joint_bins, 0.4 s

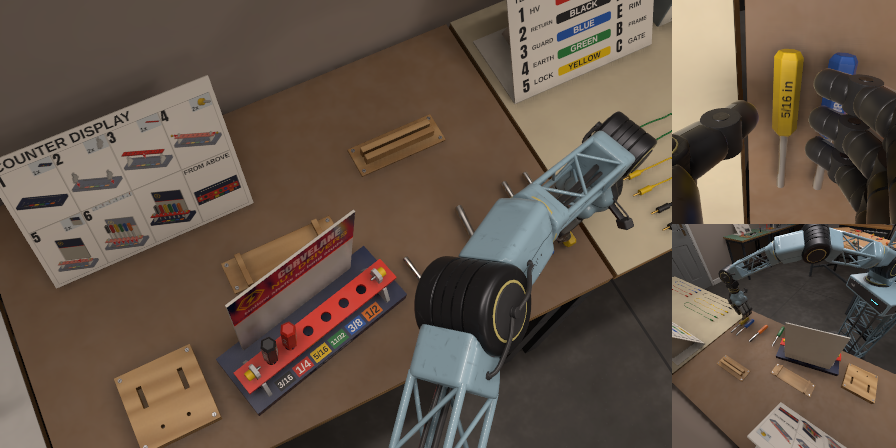R joints -6 72 -40 54 -138 -66 17, 939 -152 878, 0 0 -100, -70 71 0, 39, tips 0 -32 176, 30 30 178, 0 30 179, -30 30 178. Torso joints 559. Base. Camera 207 113 2275, 38 11 -92, 30 -95 1

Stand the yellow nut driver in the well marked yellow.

128 135 129 127 131 134 127 55 128 131 128 128 126 128 128 126 128 128 126 128 128 128 128 128
